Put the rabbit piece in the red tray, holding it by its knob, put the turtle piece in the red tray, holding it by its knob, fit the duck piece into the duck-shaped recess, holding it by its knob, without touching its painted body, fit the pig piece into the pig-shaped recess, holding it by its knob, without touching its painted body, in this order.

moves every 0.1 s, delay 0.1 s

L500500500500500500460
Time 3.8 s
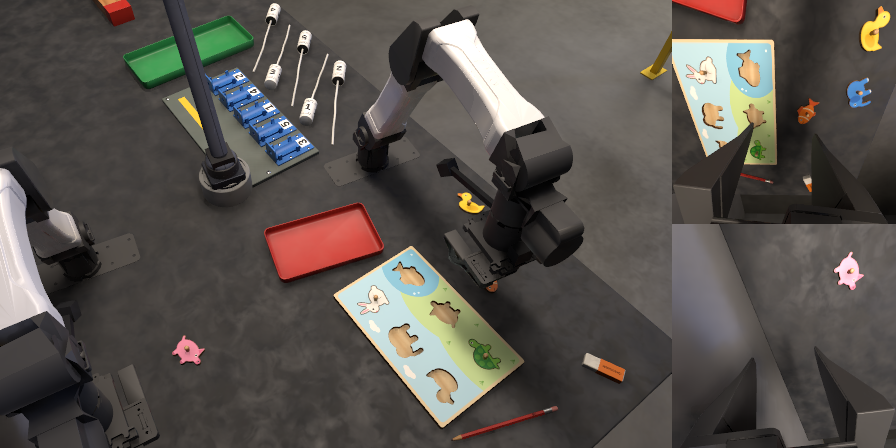C553 R424685310500600502590499543075 L557686374499600500590501543075

L495501499500504500460
L487502497499510500460
L475507495499520499500
L463513493499529498500
L453517491499536498464
L447519489499540499500
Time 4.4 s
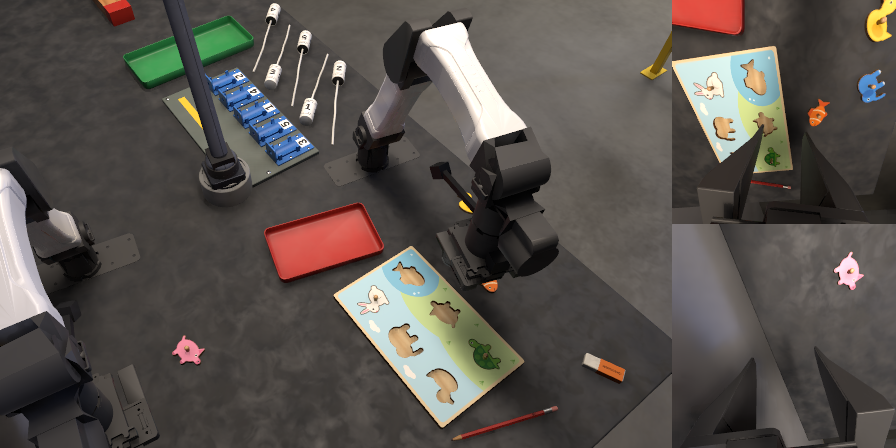C553 R424685310500600502590499543075 L548690372500600501598500520035

L446522489500541499500
L447524491501540499500
L452523493502537499500
L459523494502532500500
L470523495502525500500
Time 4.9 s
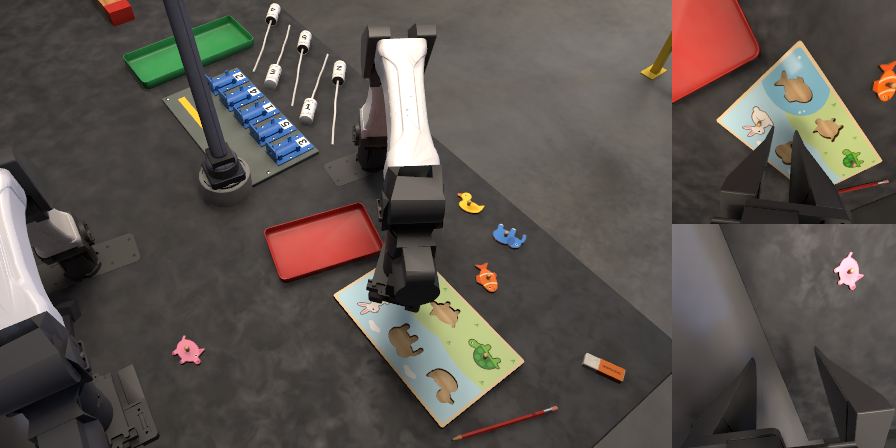C553 R424685310500600502590499543075 L525699368500600500593500464025

L481522498502517499500
L490517500502510499500
hold
hold
hold
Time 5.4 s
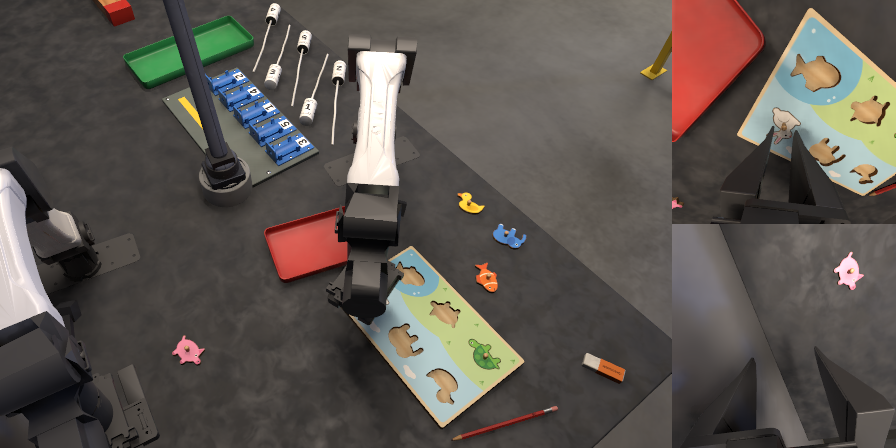C553 R424685310500600502590499543075 L519704367500600501584500446025

L498509500500502501500
L497512499499502502500
L497514500
L497511500499501501500
L499509500
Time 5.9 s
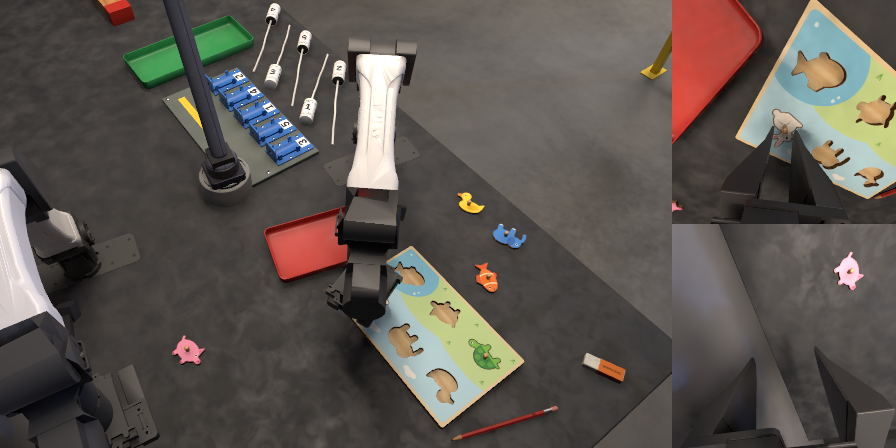C553 R424685310500600502590499543075 L518707366499600499584501446025

L499508500
hold
L499506500500501501500
hold
hold
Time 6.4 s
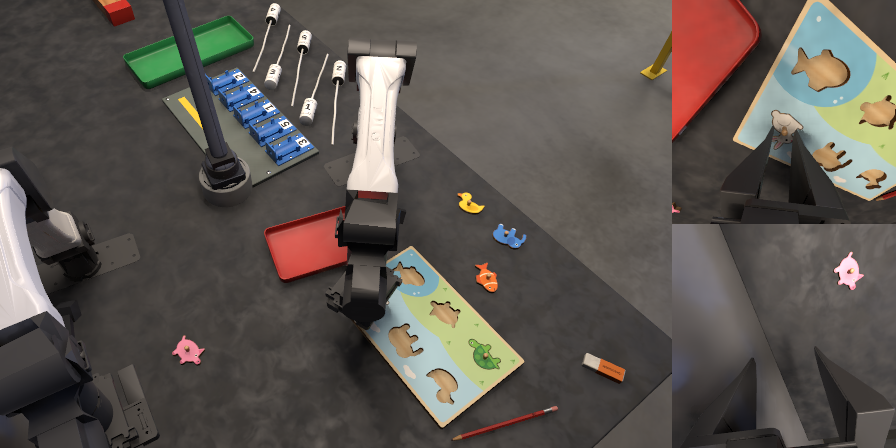C553 R424685310500600502590499543075 L518708366498600498584500446025

hold
L499502500500501500481
L499501498500500500500
L499500498
L499500498
hold
L499500498500500500497
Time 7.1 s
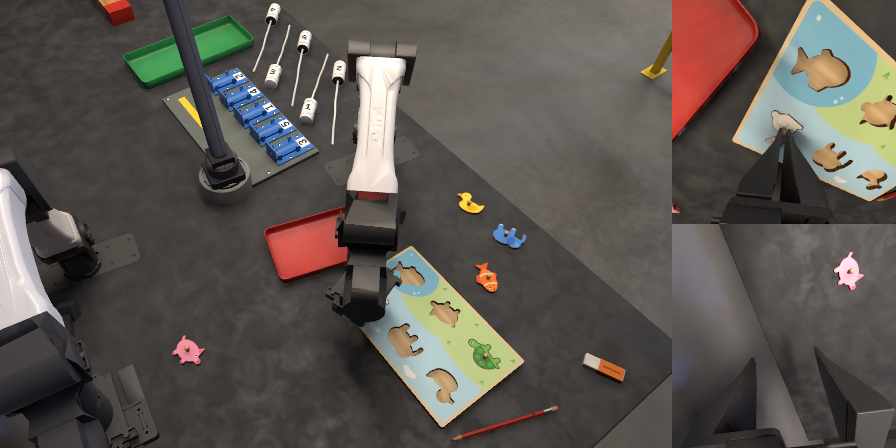C553 R424685310500600502590499543075 L518708366499600498584500446007

hold
L499500498
L499499498
L499494497499500500500
L500488497498500500500
L500483497
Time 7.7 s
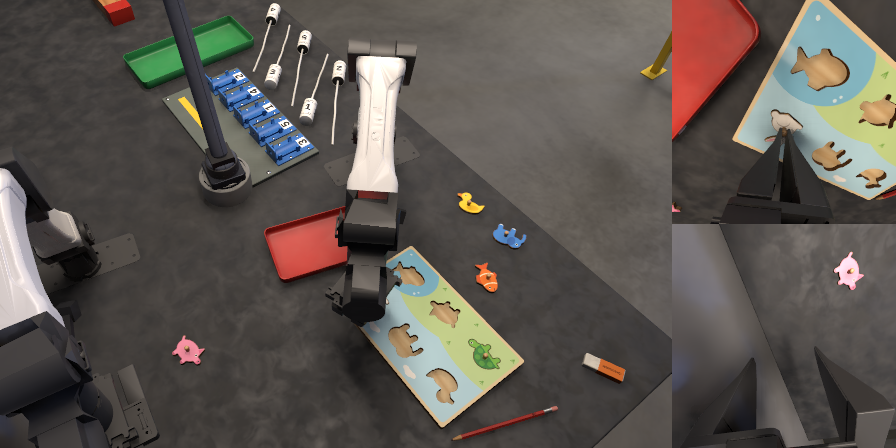C553 R424685310500600502590499543075 L518708366499600498584500446007

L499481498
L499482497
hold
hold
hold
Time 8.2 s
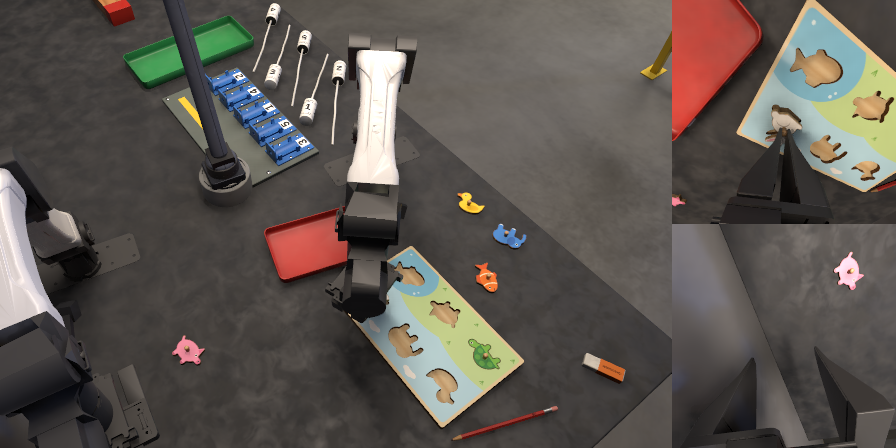C553 R424685310500600502590499543075 L518704366499600498584500446007

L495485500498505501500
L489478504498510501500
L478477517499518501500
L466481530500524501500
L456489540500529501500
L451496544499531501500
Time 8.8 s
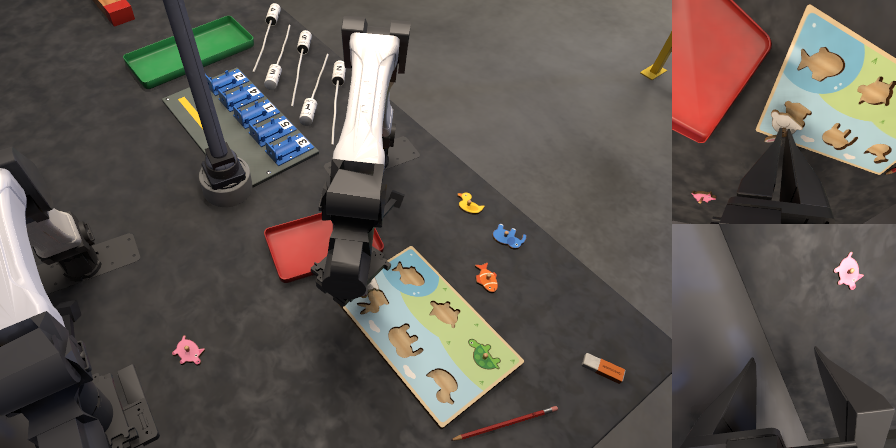C553 R424685310500600502590499543075 L510698372497600498570500429007

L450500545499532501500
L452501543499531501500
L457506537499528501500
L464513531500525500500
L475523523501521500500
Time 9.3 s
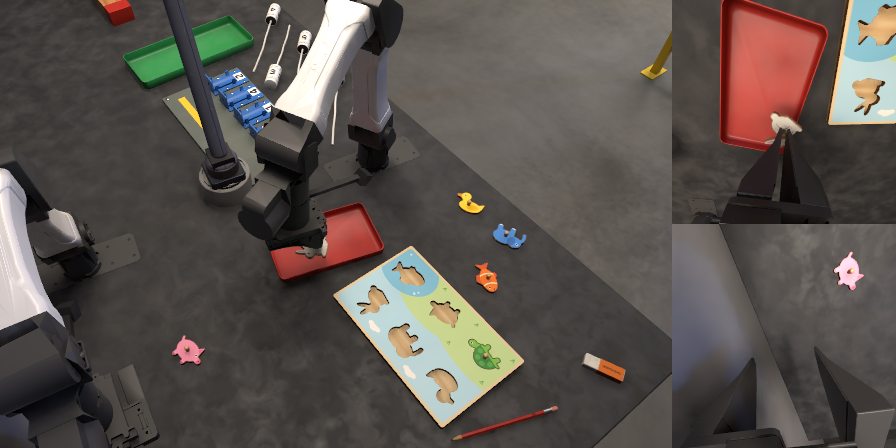C553 R424685310500600502590499543075 L490699389496600499533500406007

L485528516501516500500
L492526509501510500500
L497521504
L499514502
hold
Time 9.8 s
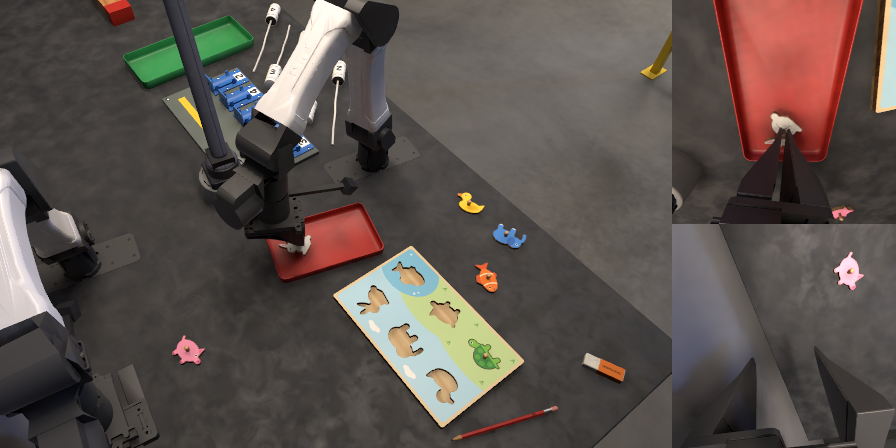C553 R424685310500600502590499543075 L485708394496600500517500401007

hold
hold
L500501501500501500519
L500498501500500500500
L500497501
hold
